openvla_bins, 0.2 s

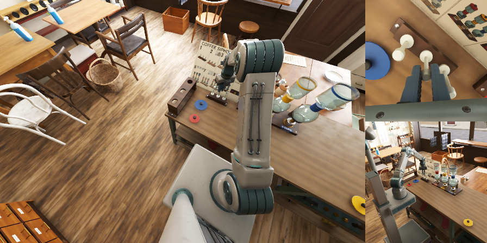R 259 -218 830, 0 45 89, 97 -22 11, 13. Base. Camera 1521, 0 -45 -89

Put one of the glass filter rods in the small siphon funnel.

128 125 122 128 128 128 0 128 128 128
